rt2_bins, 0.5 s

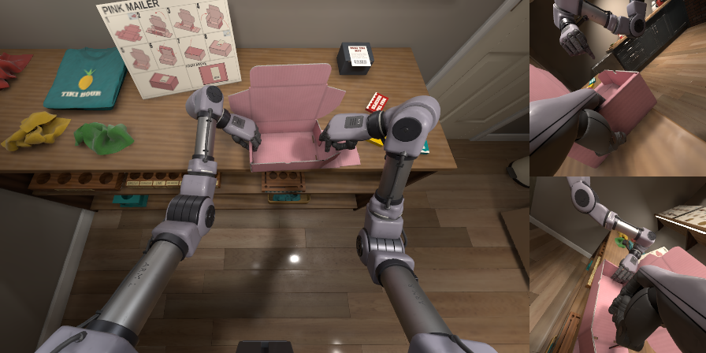R 511 -188 1004, 9 11 -99, 23 96 13, 0, tips 21 44 80, 20 47 124, 5 44 74, -11 40 66, -27 37 60. L 583 55 880, -4 -19 -98, 19 96 -19, 3, tips 16 -42 123, 22 -63 124, 5 -58 126, -12 -55 121, -30 -58 109. Base. Head 0 69. Camera 216 0 1526, 36 0 -93, 0 -100 0

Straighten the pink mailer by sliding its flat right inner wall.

0 188 74 103 92 150 101 255 128 128 128 128 128 128 128 128 128 128 128 128 128 128 128 128 128 128 128 128 128 255 127 128 129 128 129 127 128 128 128 128 128 128 128 128 128 128 128 128 128 128
